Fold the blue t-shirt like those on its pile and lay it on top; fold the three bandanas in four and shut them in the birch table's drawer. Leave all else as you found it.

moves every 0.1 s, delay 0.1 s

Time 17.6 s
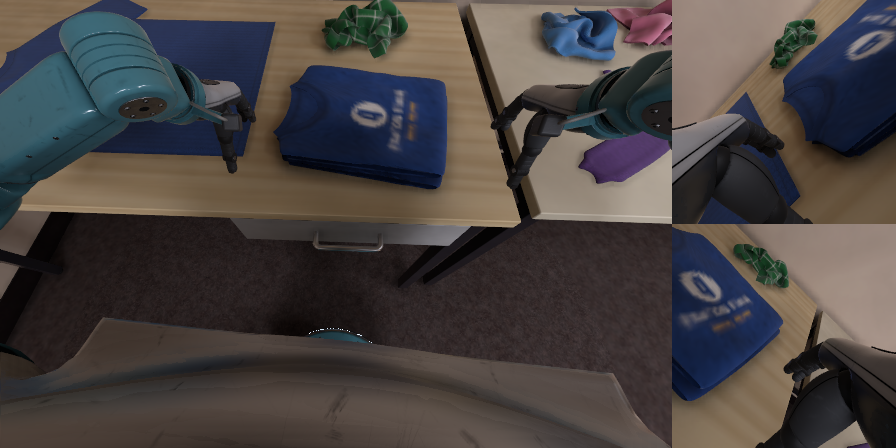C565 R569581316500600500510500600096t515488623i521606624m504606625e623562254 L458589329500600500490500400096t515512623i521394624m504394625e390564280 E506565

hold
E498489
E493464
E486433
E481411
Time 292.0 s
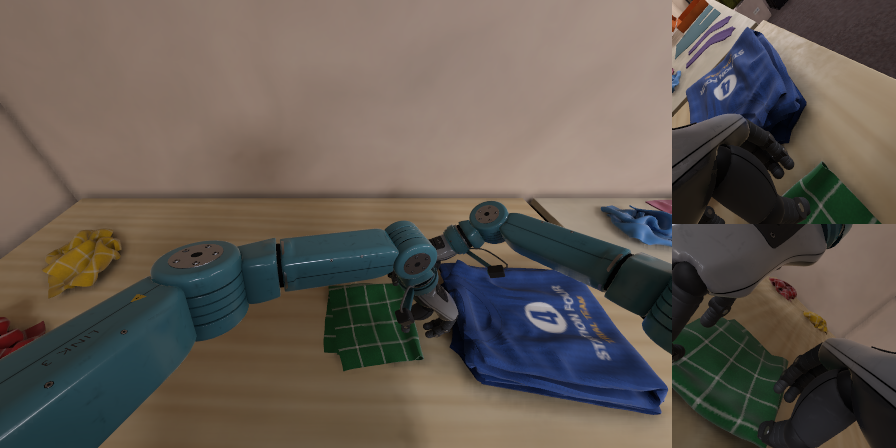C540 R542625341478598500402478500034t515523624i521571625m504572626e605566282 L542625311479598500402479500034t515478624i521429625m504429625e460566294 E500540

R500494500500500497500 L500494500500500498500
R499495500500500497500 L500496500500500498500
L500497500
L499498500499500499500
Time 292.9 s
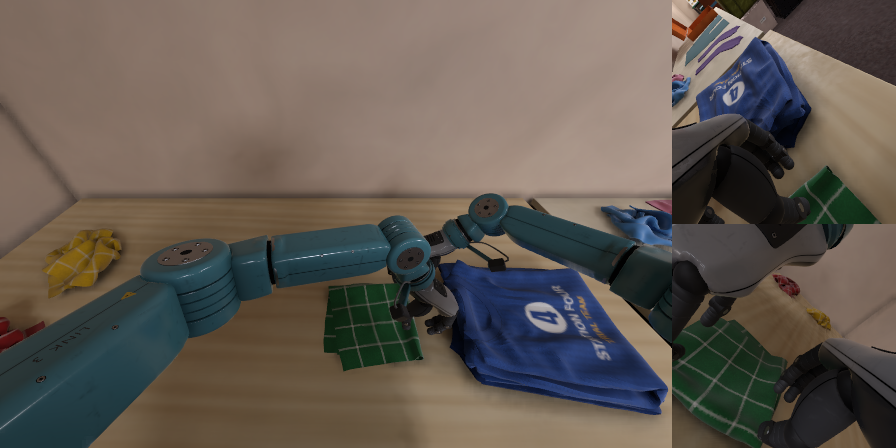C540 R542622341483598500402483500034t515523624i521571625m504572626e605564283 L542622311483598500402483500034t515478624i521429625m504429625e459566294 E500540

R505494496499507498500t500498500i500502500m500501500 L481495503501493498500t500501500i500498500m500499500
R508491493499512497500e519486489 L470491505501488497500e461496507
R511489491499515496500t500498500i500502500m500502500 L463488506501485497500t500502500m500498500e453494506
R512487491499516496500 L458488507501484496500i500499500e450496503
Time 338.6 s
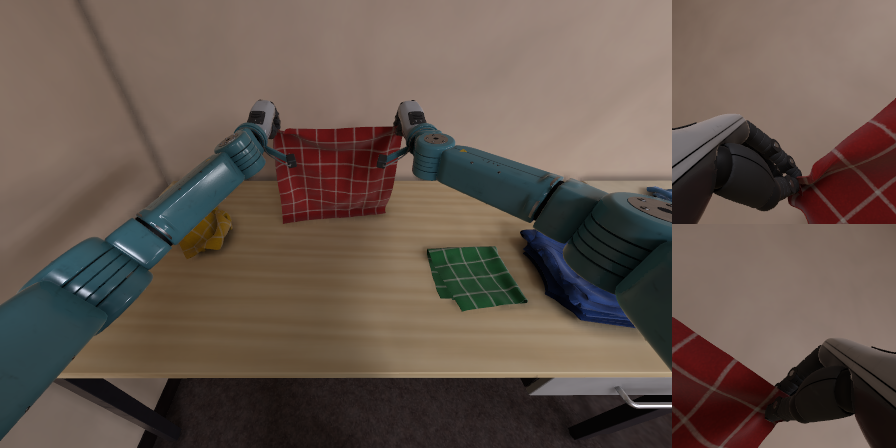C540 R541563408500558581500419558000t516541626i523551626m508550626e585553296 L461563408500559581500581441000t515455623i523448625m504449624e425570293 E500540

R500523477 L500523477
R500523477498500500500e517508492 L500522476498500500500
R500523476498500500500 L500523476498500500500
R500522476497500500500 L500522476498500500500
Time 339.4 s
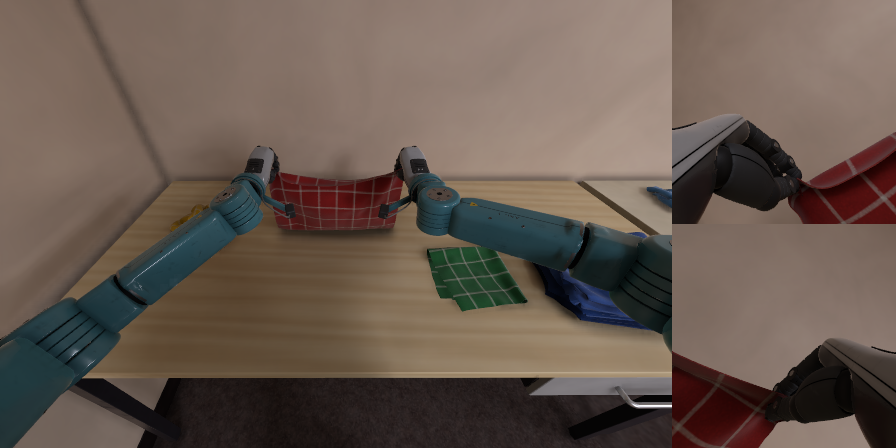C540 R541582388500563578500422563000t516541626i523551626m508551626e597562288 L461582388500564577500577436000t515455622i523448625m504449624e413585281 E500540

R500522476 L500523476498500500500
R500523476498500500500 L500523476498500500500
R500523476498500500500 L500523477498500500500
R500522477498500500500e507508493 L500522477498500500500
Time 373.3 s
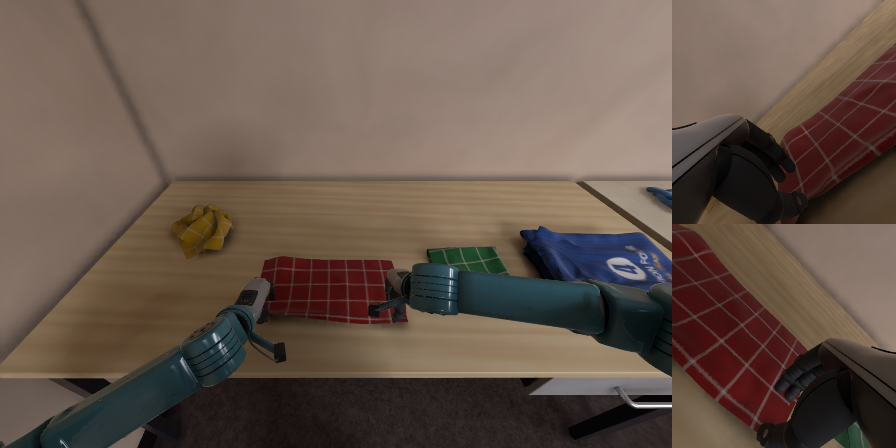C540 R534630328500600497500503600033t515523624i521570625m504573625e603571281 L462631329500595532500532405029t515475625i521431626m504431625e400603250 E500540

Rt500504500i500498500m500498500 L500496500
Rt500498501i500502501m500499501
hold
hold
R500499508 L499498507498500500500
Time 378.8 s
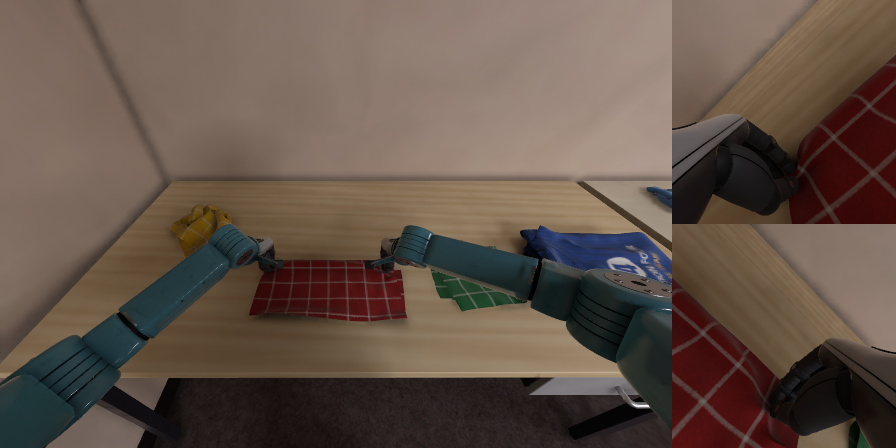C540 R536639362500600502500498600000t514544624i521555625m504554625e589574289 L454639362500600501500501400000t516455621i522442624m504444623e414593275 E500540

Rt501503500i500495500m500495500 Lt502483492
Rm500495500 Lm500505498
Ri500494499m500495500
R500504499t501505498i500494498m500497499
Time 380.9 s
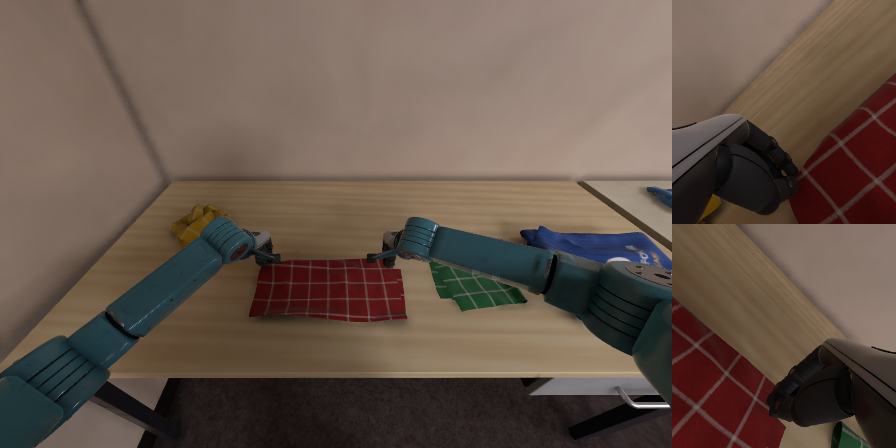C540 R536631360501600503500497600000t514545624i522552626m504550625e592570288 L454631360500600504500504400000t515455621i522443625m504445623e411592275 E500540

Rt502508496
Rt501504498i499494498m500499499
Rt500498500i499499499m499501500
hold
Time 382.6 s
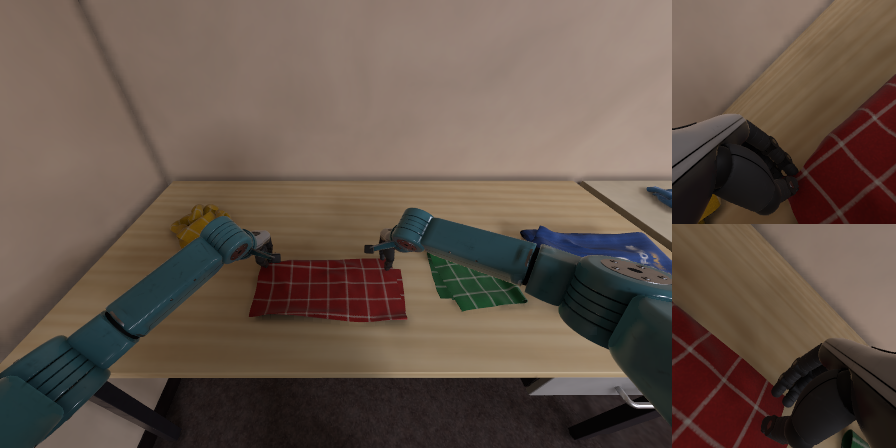C540 R535635365500600496500504600024t515527624i522567626m503566626e585571291 L454631360500600504500504400000t515455621i522443625m504445623e411592275 E500540

R500509501m501506500
R500509500
R500509500
R500507500
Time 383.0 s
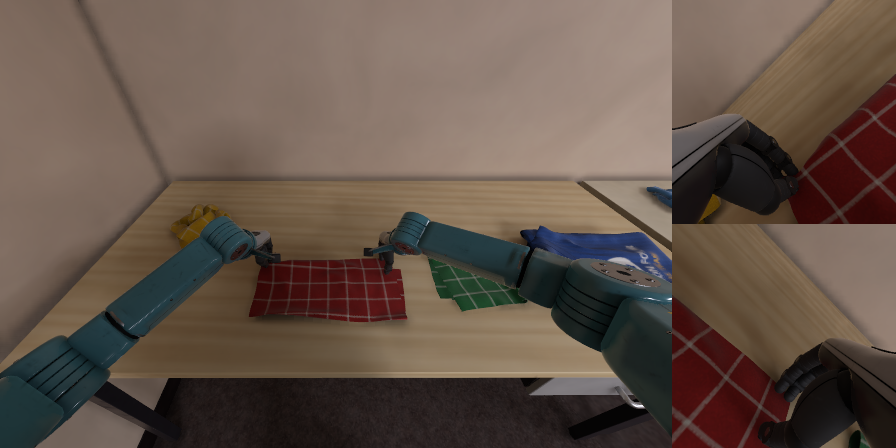C540 R535639365500600496500504600036t514522624i521572625m505573625e584572291 L454631360500600504500504400000t515455621i522443625m504445623e411592275 E500540

hold
R500504499
Ri501501501m499501501
Rt501500500
hold
Rt501502500i501499500m500499500
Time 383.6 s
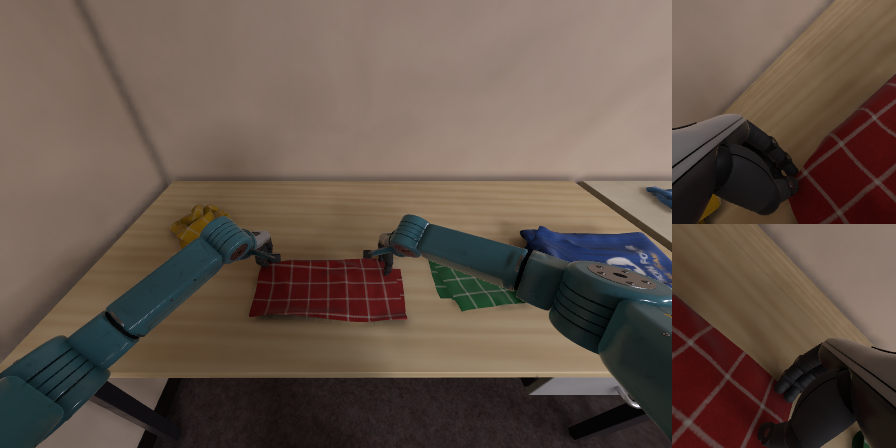C540 R535639366500600497500503600035t515522624i521571625m504571625e584573291 L454631360500600504500504400000t515455621i522443625m504445623e411592275 E500540

Rt500504500i500498500
R500504498t501509499i500494499m500497499
R500504497t501516497i500490498m500495499
Rt502522493i500485496m500492498
R501503497t502520493i500486496m500492498
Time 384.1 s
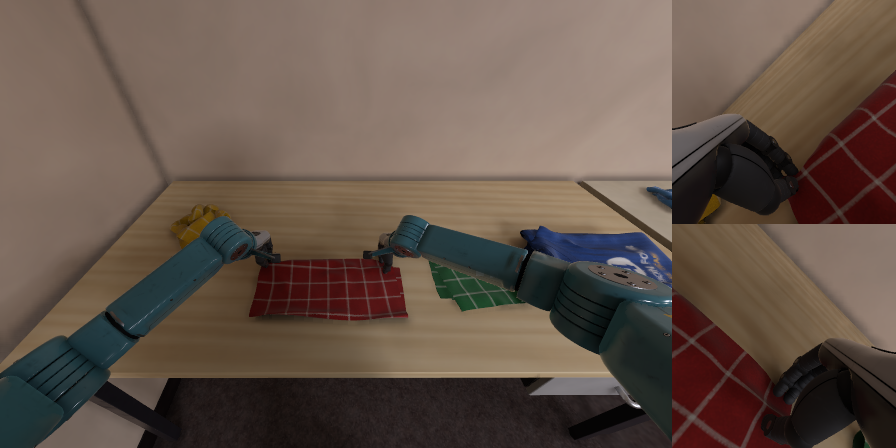C540 R535639365500600497500503600013t516536621i521562624m504566624e584573291 L454631360500600504500504400000t515455621i522443625m504445623e411592275 E500540

Rt501513496m500493499
Rt500506499i499494499
R500501498t500507498i499493499m500496500
Rm500496500
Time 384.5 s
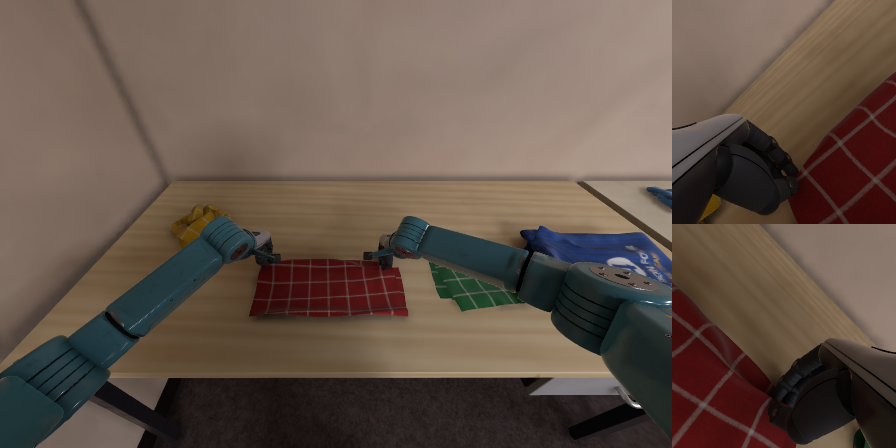C540 R535640365500600496500504600001t516542620i521557623m504561623e585573290 L454631360500600504500504400000t515455621i522443625m504445623e411592275 E500540

R501502498t500507498i500493498m500496499
R501502498i500493498m500496499
Rt501509497i500492497m500496499
R501503498t501510496i500490497m500496499
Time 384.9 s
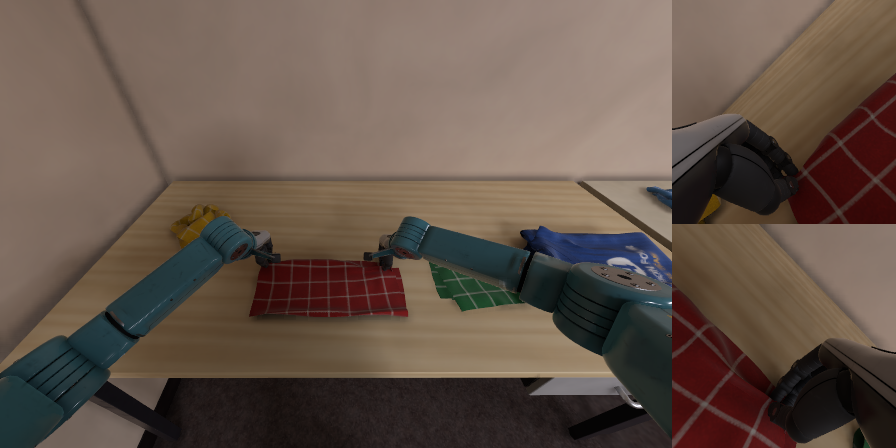C540 R535639364500600496500504600000t516543621i521557624m504558623e585573290 L454631360500600504500504400000t515455621i522443625m504445623e411592275 E500540

R501503497t501513495i499489496m501495499
Rt501515494i499487495m501494498
R501503498t501516493i499487495
R501503498t502516493i500486495m500494498
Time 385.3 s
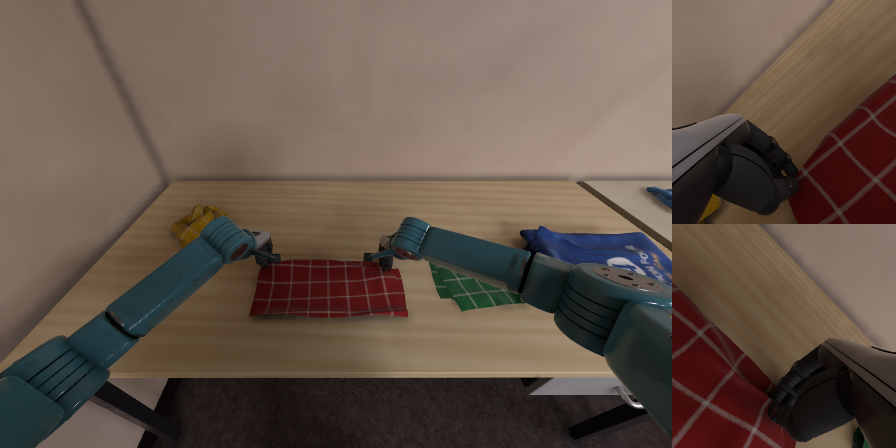C540 R535639364500600496500504600000t517543621i521557624m505557624e586573290 L454631360500600504500504400000t515455621i522443625m504445623e411592275 E500540

R501503497t501517493
hold
Rt501518492i498485494m500493497
hold
Rt501518492
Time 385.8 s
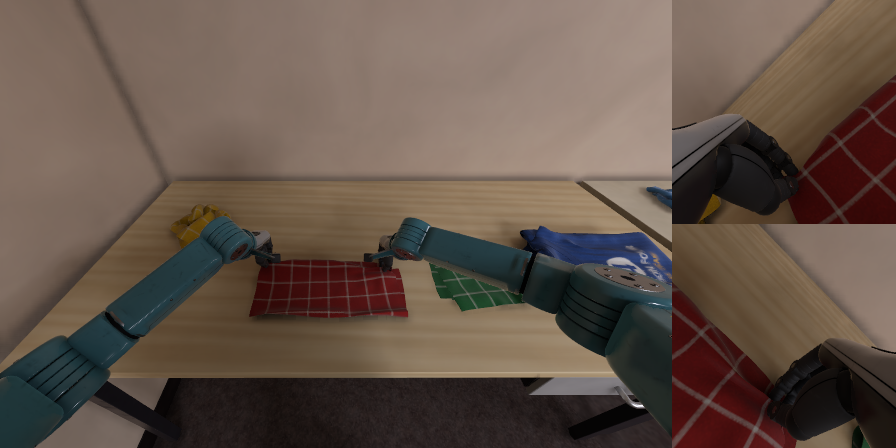C540 R535639363500600496500504600000t517543622i521556624m504557624e586573290 L454631360500600504500504400000t515455621i522443625m504445623e411592275 E500540

hold
Ri499484494m501493497
hold
Rt502519492
Ri500484493m500492497
hold
Rt502520491i500483493
hold
Rm501492496
hold
R500502498e501497501 L500499500
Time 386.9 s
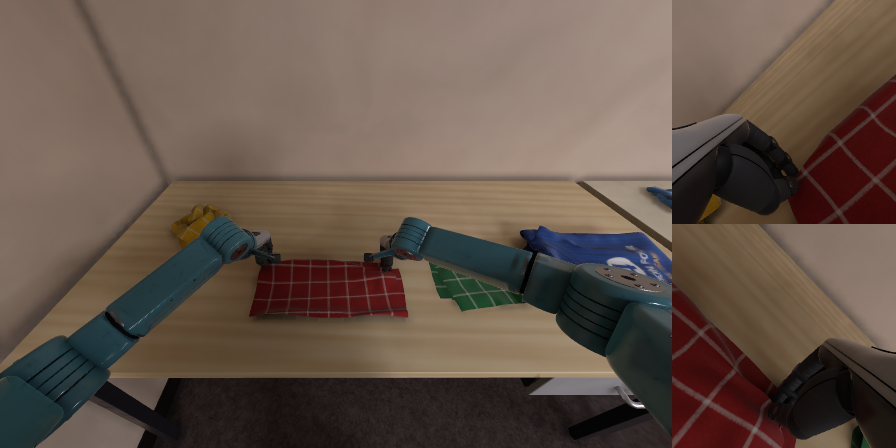C540 R535639363500600496500504600000t515543622i518556625m504556625e586573290 L454631360500600504500504400000t515455621i522443625m504445623e411592275 E500540

R501497497500500500500
R501491497501500500500 L500498499
R501483496503500500500 L501496497
R501477494503500500500 L501494495
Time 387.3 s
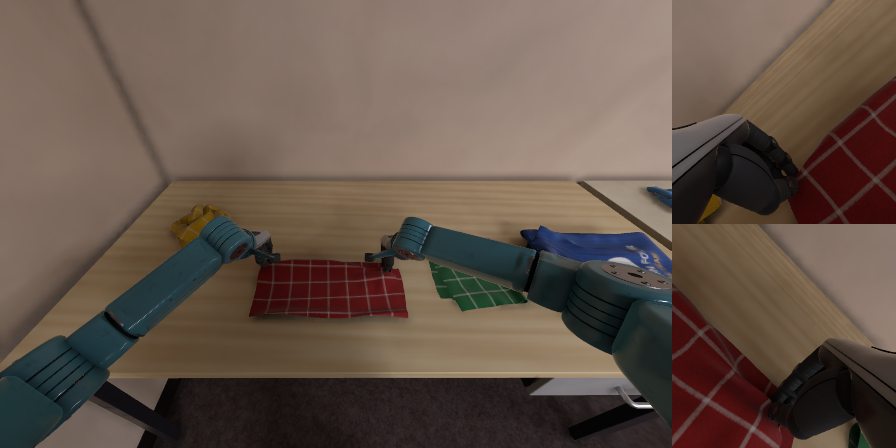C540 R535636362500600498500502600000t515543622i518556625m504556624e589571289 L454631360500600504500504400000t515455621i522443625m504445623e411592274 E500540

R502477492503500500500 L500492493
R502478490 L500489491
R501480488502500500500 L500486488
R501480487502500500500 L500485487501500500500e489496496
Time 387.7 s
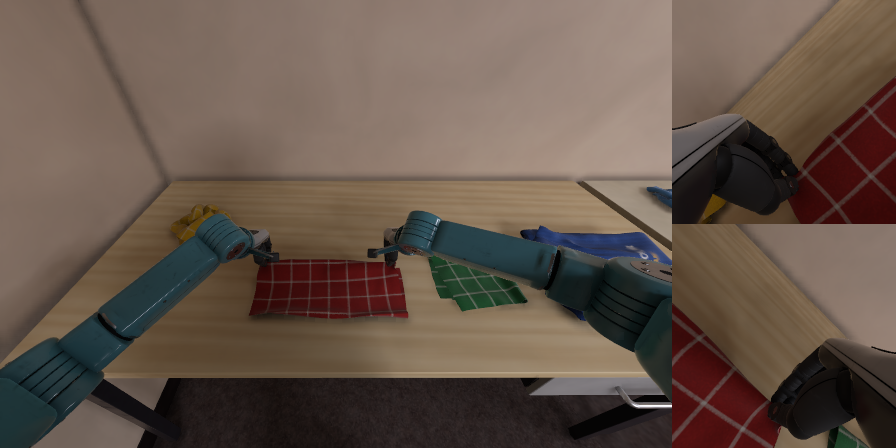C540 R536626358500600502500498600000t515543622i518556625m504556624e594568288 L454626356500600504500504400000t515455621i522443625m504445623e409592273 E500540

R502480486502500500500 L500485486
R502482488502500500500 L500486488
R502486490e508492498 L500489491500500500500
R500491494501500500500e505493500 L500493494
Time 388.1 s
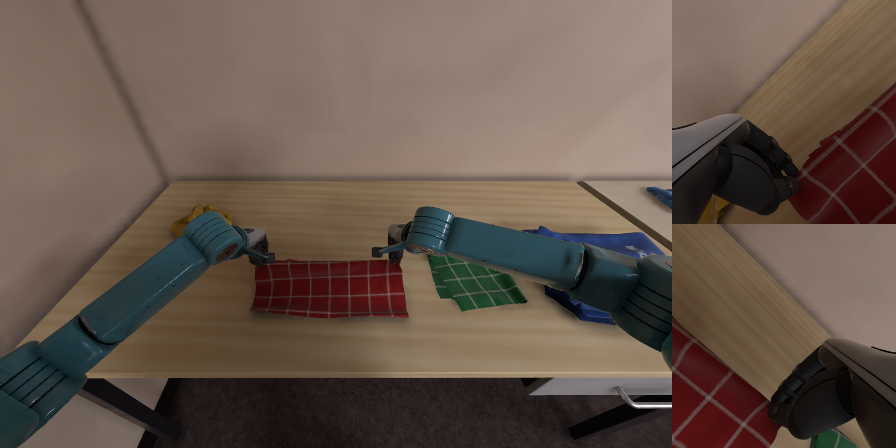C540 R537619353500600505500495600000t515543622i518556625m504556624e599565286 L454620351500600505500505400000t515455621i522443625m504445623e405591272 E500540

R500496497 L500496497
L500499499
hold
hold
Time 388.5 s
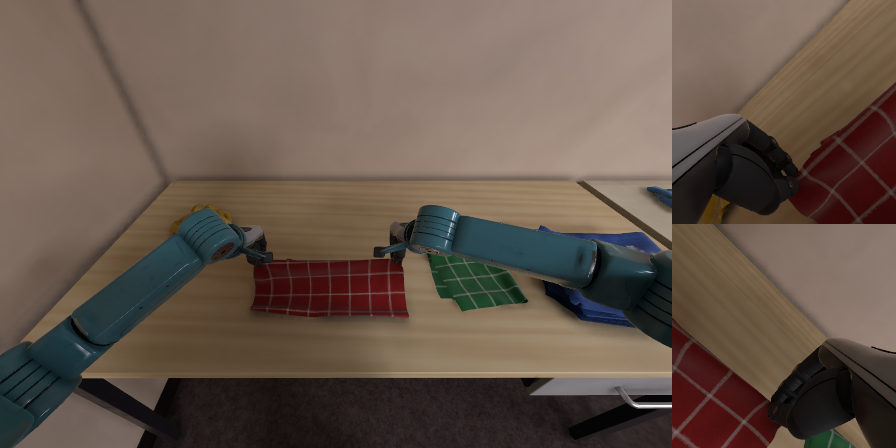C540 R537617352500600506500494600000t515543622i518556625m504556624e600564286 L454619350500600505500505400000t515455621i522443625m504445623e405590272 E500540

hold
hold
hold
hold
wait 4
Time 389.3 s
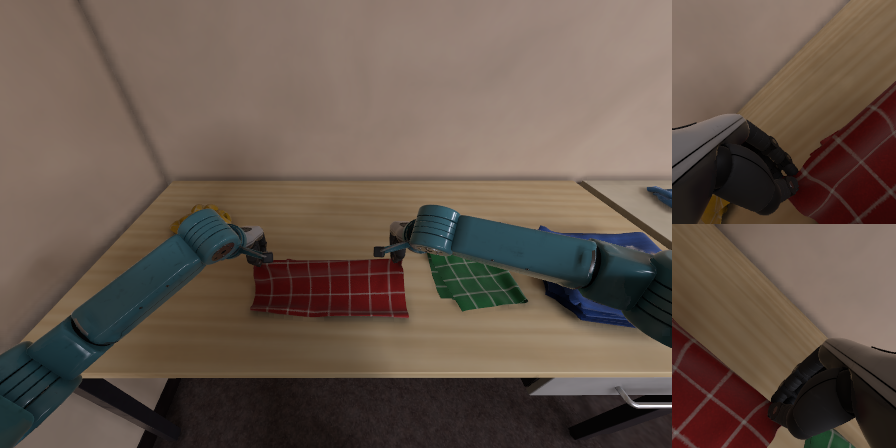C540 R537617352500600506500494600000t515543622i518556625m504556624e600564286 L454619350500600505500505400000t515455621i522443625m504445623e405590272 E500540

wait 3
R500498496 L500498497501500500500
R500495490501500500500 L500496492
R501491484 L500493487502500500500
R501489479502500500500 L500491484
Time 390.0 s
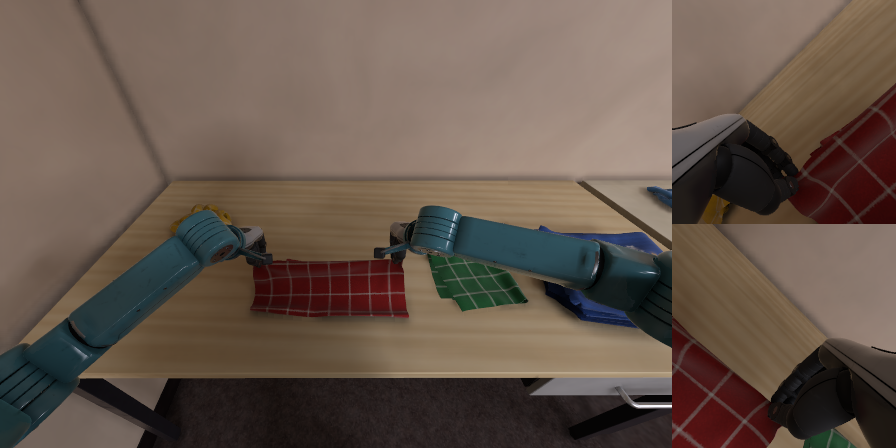C540 R537616349500600507500493600000t515543622i518556625m504556624e602564285 L455618348500600506500506400000t515455621i522443625m504445623e403591270 E500540

R501487478502500500500 L500491483502500500500
R501488477502500500500 L500491483502500500500
R501489477502500500500 L500492483502500500500
R501491477 L501493482502500500500
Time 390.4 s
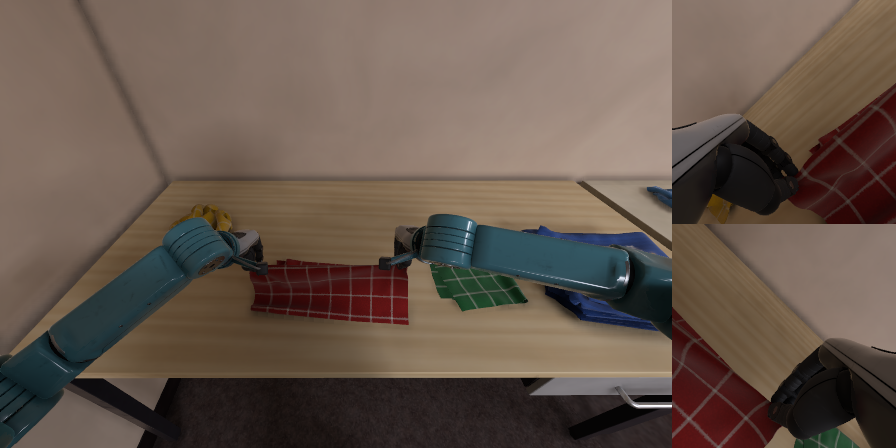C540 R537611340500600510500490600000t515543622i518556625m504556624e606563282 L455614341500600510500510400000t515455621i522443625m504445623e400591267 E500540

R500495476502500499500 L501496482502500500500
R500500475502500499500e506500495 L501498483502500500500
R499502474502500500500e504501495 L501500483502500500500
R500502474502500500500e505503494 L501500483502500500500
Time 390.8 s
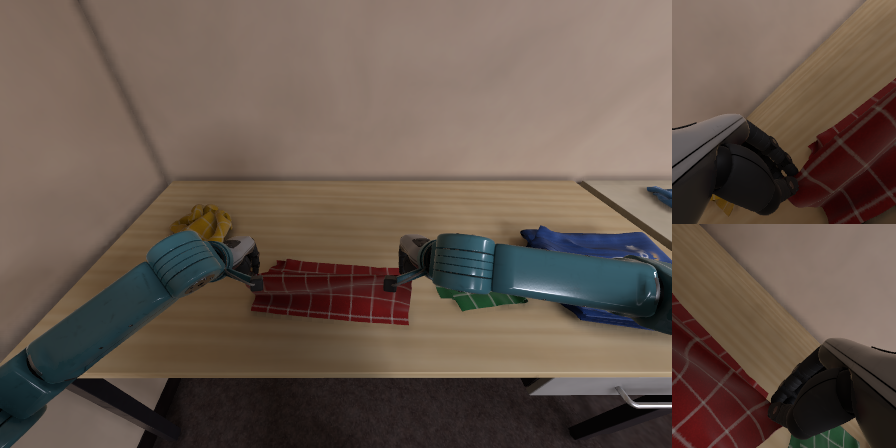C540 R537609329500599514500486599000t515543622i518556625m504556624e609563280 L455612333501599514500514401000t515455621i522443625m504445623e397592263 E500540

R500503474502500500500e504505494 L501501483502500500500
R500503475502500500500 L502501484502500500500
R499502480502500500500 L501500487502500501500
R499502485 L500500490
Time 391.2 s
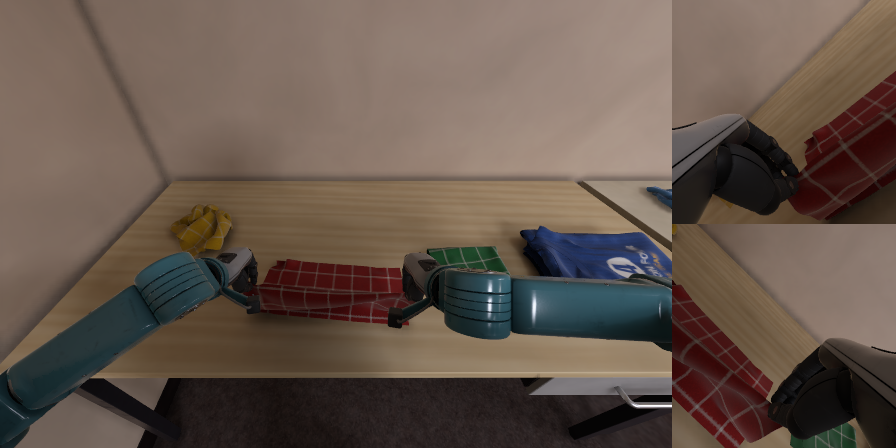C540 R537610319500599517500483599000t515543622i518556625m504556624e611566278 L456613326500599517500517401000t515455621i522443625m504445623e395594259 E500540

R500501492 L500500495
hold
hold
hold
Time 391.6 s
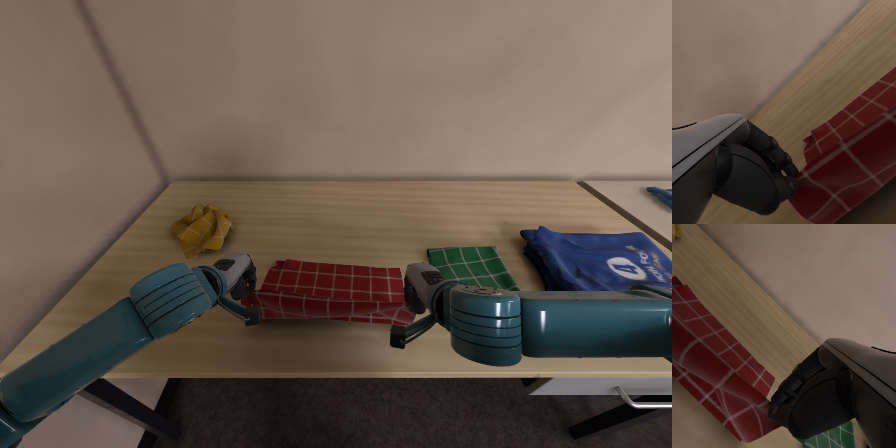C540 R537611317500598517500483598000t515543622i518556625m504556624e611566277 L456613325500599517500517401000t515455621i522443625m504445623e395594258 E500540

hold
hold
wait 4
R499496502500502500500 L500495502501502499500
R499491503500503500500 L500489504501503500500
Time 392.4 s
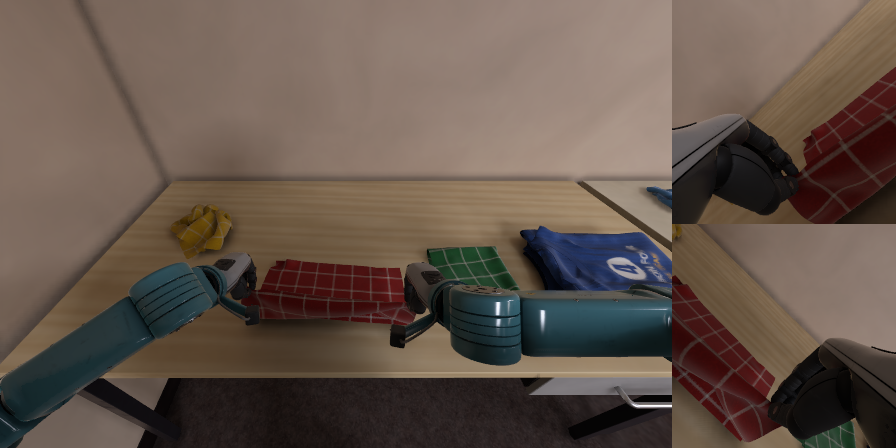C540 R537610317500599517502483599000t515543622i518556625m504556624e610566278 L456611326501598518499518402000t515455621i522443625m504445623e395593259 E500540

R498486505500505500500 L499483507500505500500
R498483507501506500500 L499480509499506500500
R499485511500506500500 L499483513499506500500
R500491516499504500500 L499489516499504500500
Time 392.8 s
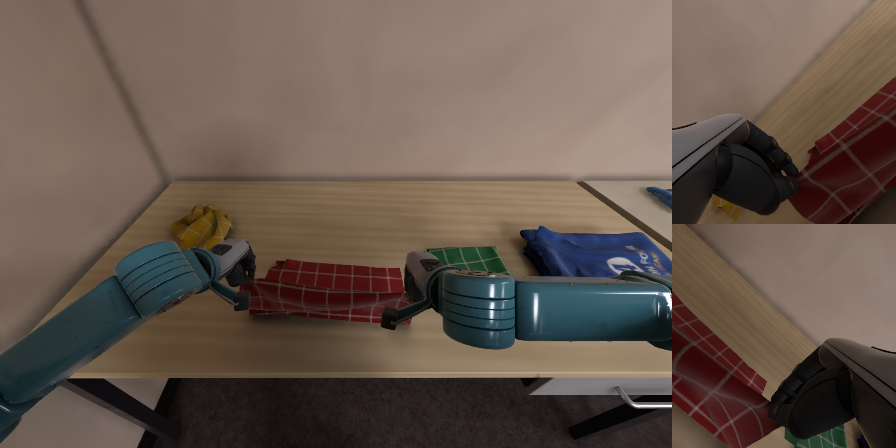C540 R536604320501598517508483598000t515543622i518556625m504556624e607564281 L455605329501599517492517402000t515455621i522443625m504445623e394590263 E500540

R501499521498502500500e496494505 L501498520498502500500
R502504524498501500500e498495503 L502503524
R503507525498500500500e498497502 L502506525498500500500
R502507525498500500500 L502506525498500500500
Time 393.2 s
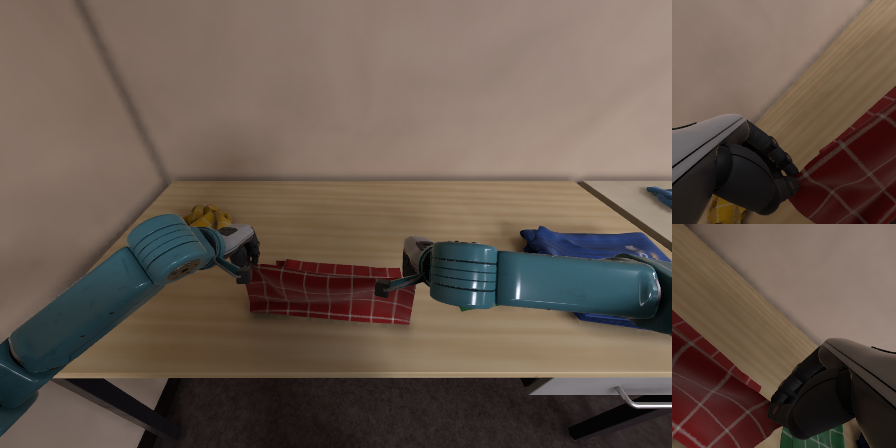C540 R537605330502599514510486598000t515543622i518556625m504556624e606563283 L456605338502599514490514402000t515455621i522443625m504445623e398588267 E500540

R502507525497500500500 L502507525498500500500
R502507525498500501500 L502507524498500500500
R503510523499500501500 L502510522
R503515520 L502514521499500500500
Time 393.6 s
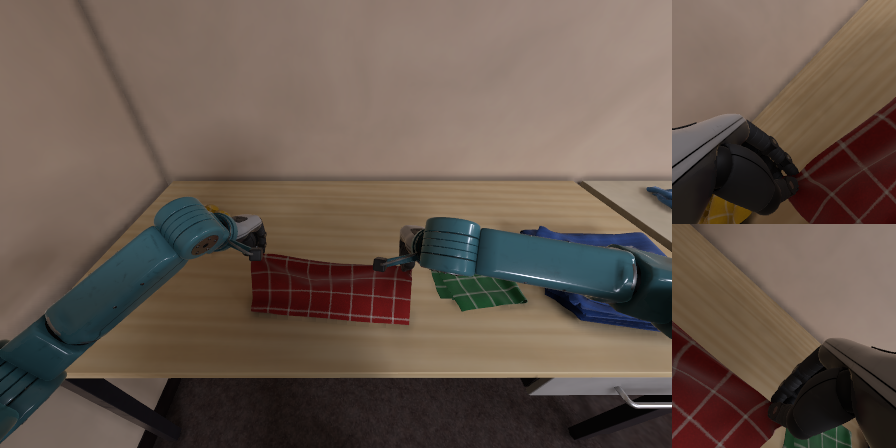C540 R538609341501599510511489599000t515543622i518556625m504556624e604563284 L457609349501599510490511401000t515455621i522443625m504445623e402588272 E500540

R502517519 L502516520e508500507
R502518519 L502517519
R502517519 L503518518
R503517518 L503518518501500500500
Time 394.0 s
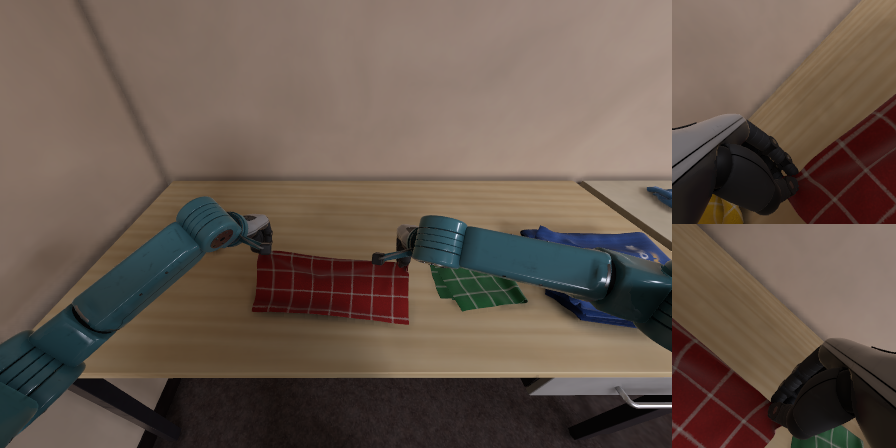C540 R539616349501599510511489599000t515543622i518556625m504556624e601566285 L458616357502600510490510401000t515455621i522443625m504445623e407588275 E500540

R502520516501500500500e494505502 L502519516502500500500
R502522513502500500500 L501521514
R501522512 L501523512502500500500
R501523510502500500500 L501523510503500500500
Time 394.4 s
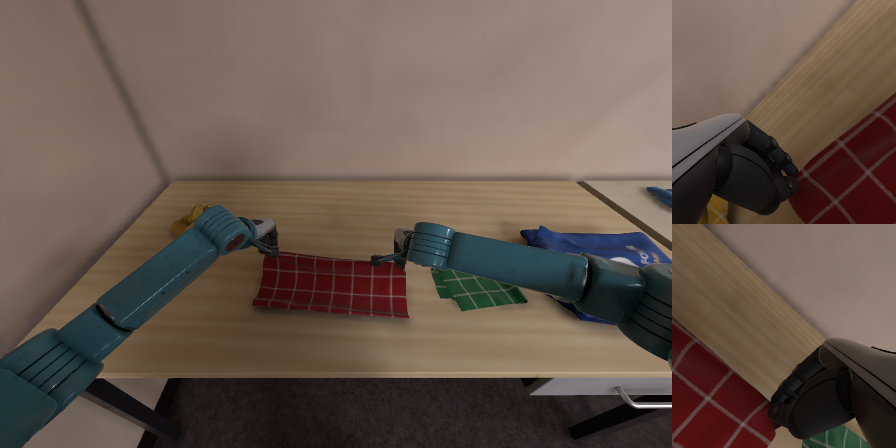C540 R540625355501599512510488599000t515543622i518556625m504556624e599569285 L458625363501599512490512401000t515455621i522443625m504445623e411590276 E500540

R501523507503500499500 L500524507503500500500
R500523503504500499500 L500524503503500499500
R500520500504500500500 L500519499503500499500
R500515498 L500514497503500500500
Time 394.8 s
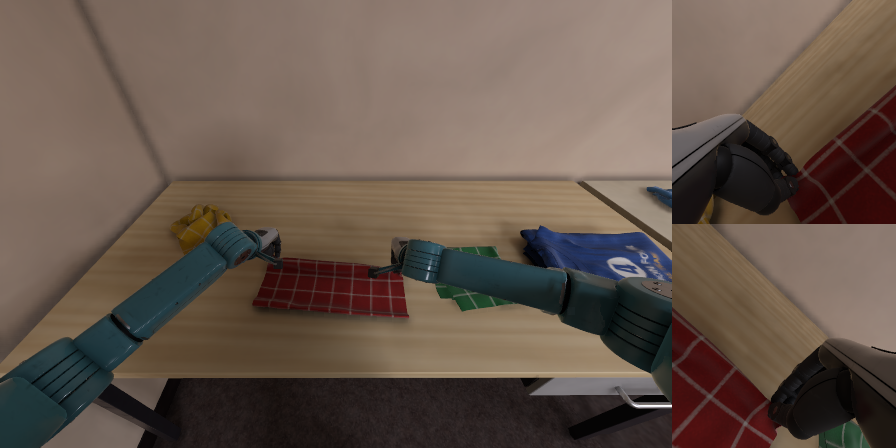C540 R540634356502599517510483598000t515543622i518556625m504556624e597574284 L459634364502599516490516402000t515455621i522443625m504445623e412594273 E500540

R500508498 L500507498
R500502499501500500500 L500503499
hold
hold
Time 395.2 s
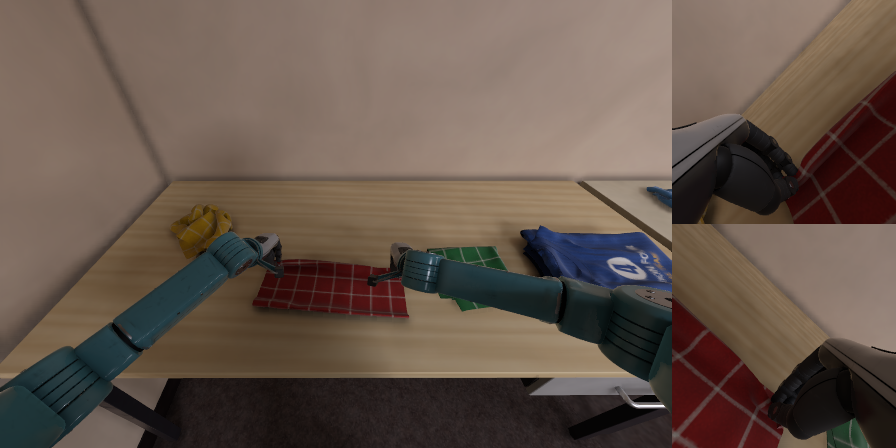C540 R540636355502598518510482598000t515543622i518556625m504556624e596576283 L459635364502598517490517402000t515455621i522443625m504445623e412595272 E500540

hold
R500495499 L500495499
R500489497e504492502 L500489498
R500482495 L499482496
R499478494 L499479493
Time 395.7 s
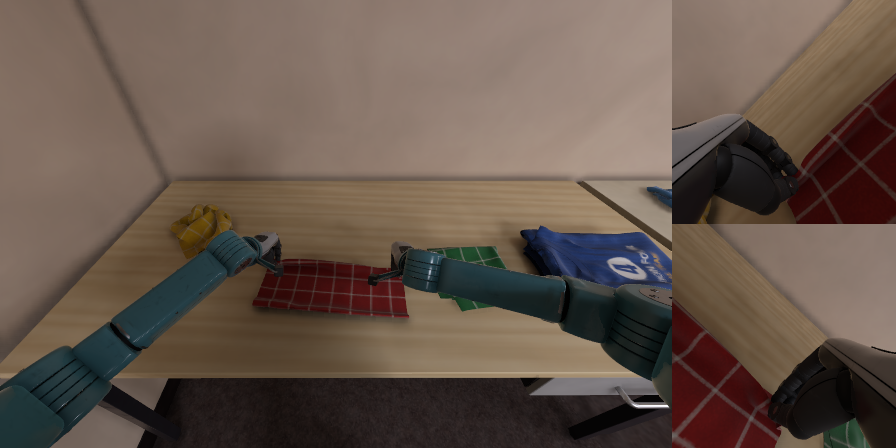C540 R540633355502598518510482598000t515543622i518556625m504556624e598573284 L459632363502598517490517402000t515455621i522443625m504445623e411594272 E500540

R498477491 L499477491
R499478489 L499478489501500500500e489494498
R499479487501500500500 L498479487
R498480486 L498480485501500500500
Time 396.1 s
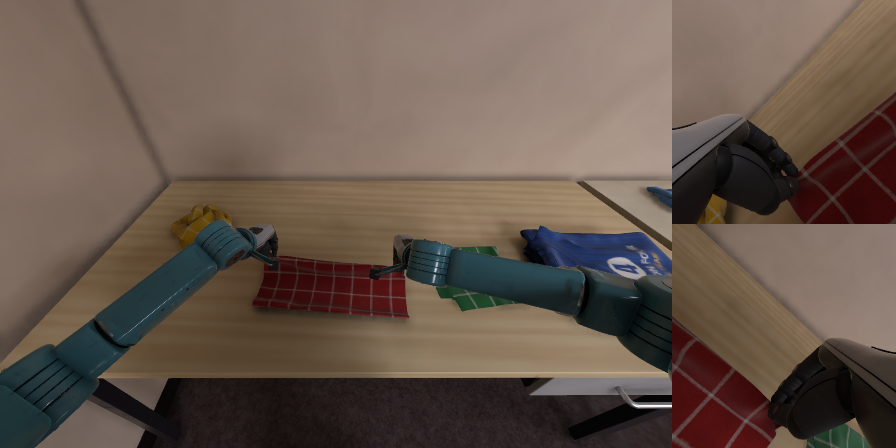C540 R539623351502598518510482598000t515543622i518556625m504556624e601570283 L458623359502598518490519402000t515455621i522443625m504445623e407592272 E500540

R498480485502500499500 L498480485501500499500
R498480485 L498480484501500499500
R498481483502500500500 L499482483502500500500
R498484481502500500500e506493499 L498483482
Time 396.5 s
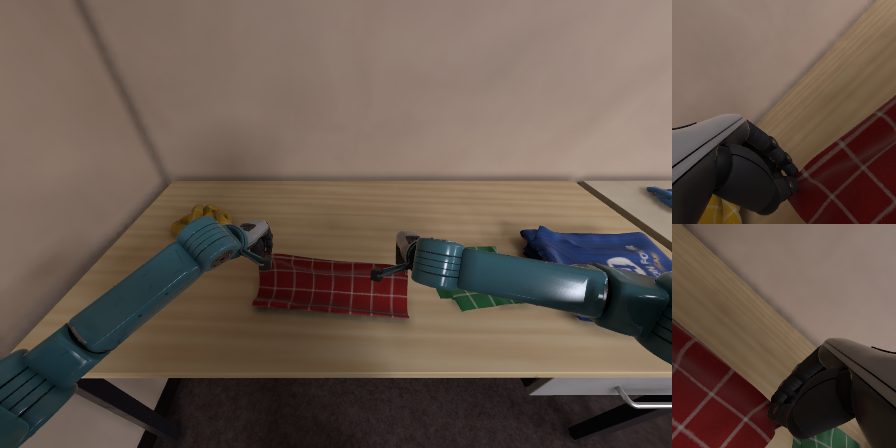C540 R538614343502598521510479597000t515543622i518556625m504556624e604568282 L457614352503598521490521403000t515455621i522443625m504445623e402591269 E500540

R498486479502500500500 L498486480502500500500
R498488479502500499500 L498488478503500500500
R498488478503500499500 L498489477503500500500
R498490477503500500500 L498489477503500500500
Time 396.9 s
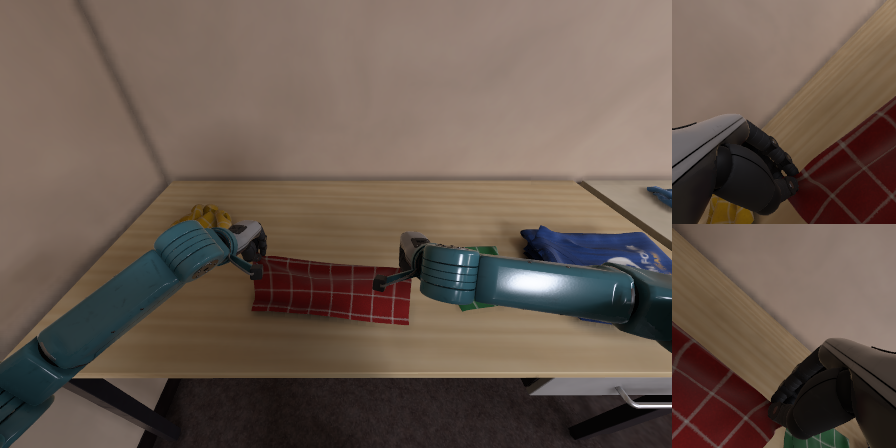C540 R538609336503597524510475596000t515543622i518556625m504556624e606566281 L457609344503597525490525404000t515455621i522443625m504445623e398591265 E500540

R497492476504500500500 L498492477504500499500
R497495476505500499500 L498495476505500499500e486499483
R498498475507500499500 L498498475506500499500
R498501476507500499500 L498500477507500499500
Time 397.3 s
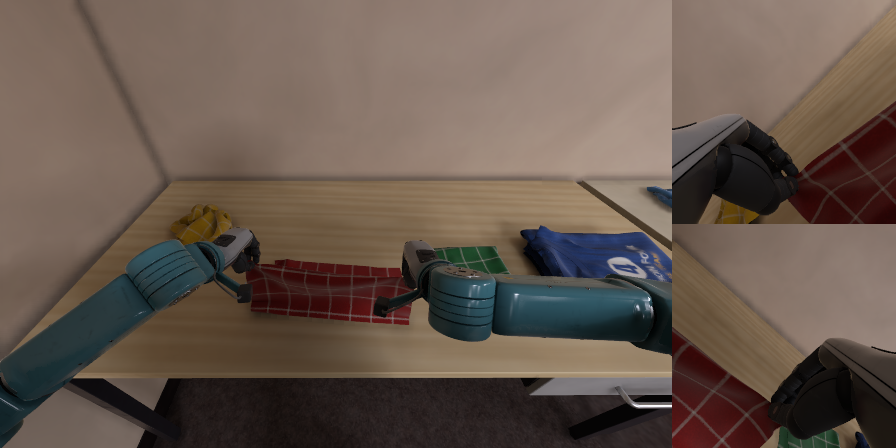C540 R537606325503594533510467594000t515543622i518556625m504556624e606569280 L456605333504595532490532406000t515455621i522443625m504445623e392591257 E500540

R499504488507500499500e497506499 L499504489507500499500
R500508502507500499500 L500507503507500500500
R501510514507500499500 L501511514507500500500
R502512519506500499500 L502512520507500499500
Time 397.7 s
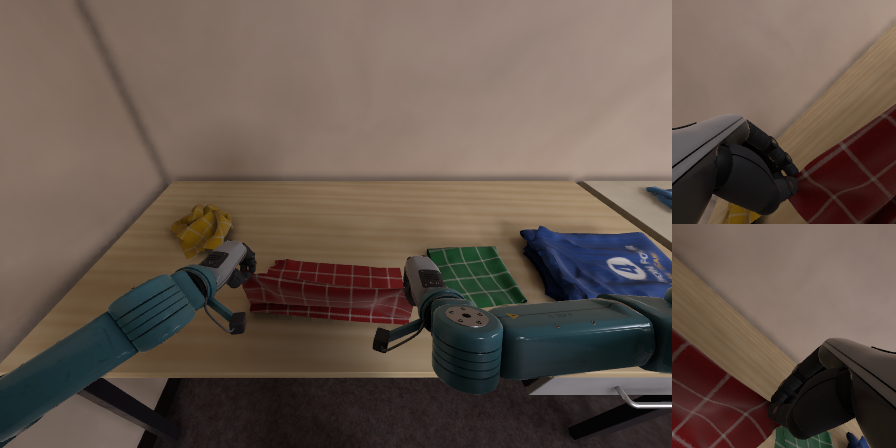C540 R537608324504591542509458590000t515543622i518556625m504556624e606571279 L455608333504591542491542410000t515455621i522443625m504445623e391594252 E500540

R501511521507500499500 L502512522507500499500
R501512521507500499500 L502512521507500499500
R502515520506500500500e497504500 L502514519506500499500
R503517518505500500500 L502517518505500500500
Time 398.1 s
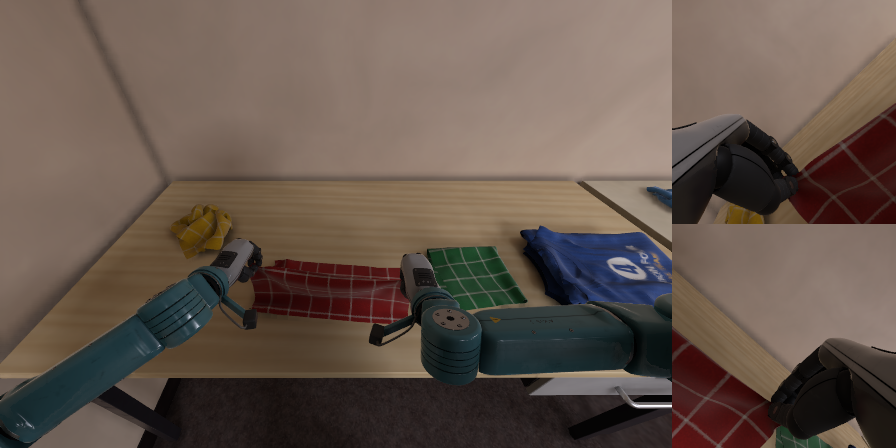C540 R537613333505586550509449586000t515543622i518556625m504556624e605574279 L456613342505586550491550414000t515455621i522443625m504445623e395597252 E500540

R503518517505500499500 L502518517505500500500
R502518517504500499500 L502518517505500499500
R502518516504500500500 L502519517504500499500
R502519515504500500500 L502519516504500500500
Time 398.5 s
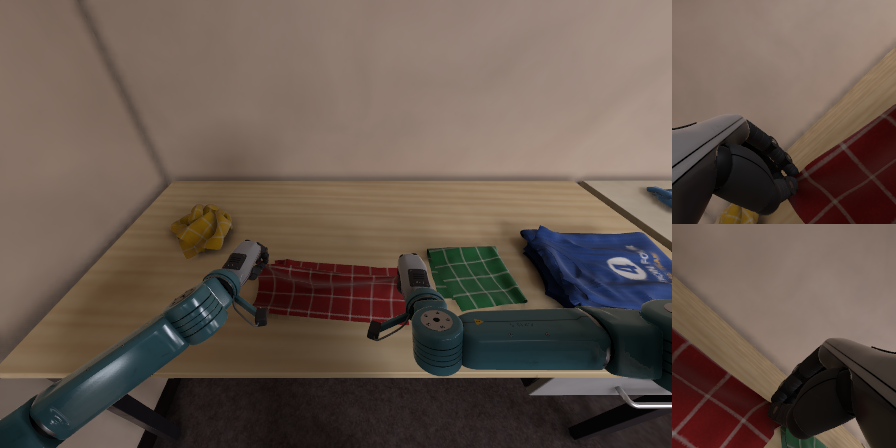C540 R538620340506583555509445583000t515543622i518556625m504556624e603577279 L457620349506583555492555417000t515455621i522443625m504445623e400601252 E500540

R502521513503500500500 L502520514503500500500e510506501
R501521511 L501521511
R501517509501500500500e494504501 L501518509501500500500
R501513506e496503502 L501513506
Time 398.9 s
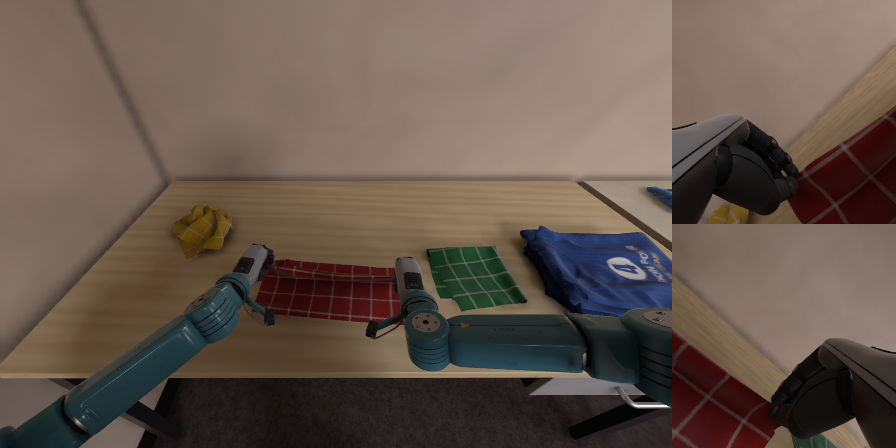C540 R539628345506581558509442581000t515543622i518557625m504556624e600580278 L458628354506582558492558419000t515455621i522443625m504445623e404604252 E500540

R501506503e498501501 L500506503501500500500
R500503501 L500502501
hold
hold
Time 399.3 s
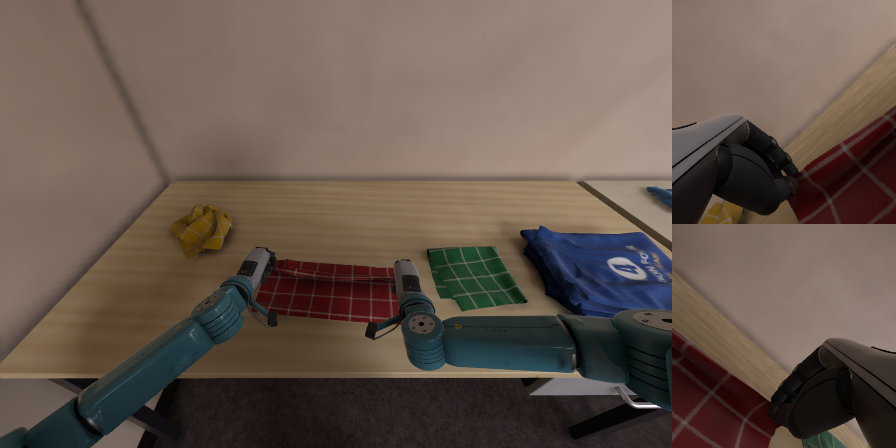C540 R539631346507581558509441581000t515543622i518557625m504556624e599580279 L458631356506581558492559420000t515455621i522443625m504445623e405605252 E500540

hold
hold
R501498501502500500500 L499498501501500499500
R502496502504500500500 L498497502503500499500
R503495504505500500500 L497495503505500500500
